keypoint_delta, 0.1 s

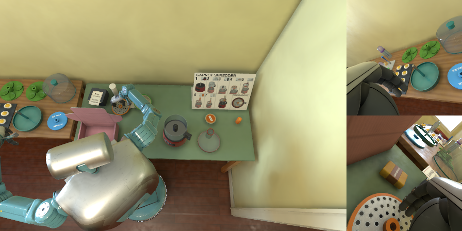R -400 1415 700, 0 100 0, -100 0 -4, 46, tips 15 17 124, 21 77 125, 4 77 125. L -843 1066 333, -1 100 -1, 68 0 -73, 66, tips 15 -6 124, 21 -87 125, 4 -87 125. Base. Camera 1468, 0 92 40, 100 0 0

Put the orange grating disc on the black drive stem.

R500515500496500500505500500t500500500i500500500m500500500 L500500500t500500500i500500500m500500500 B500500500
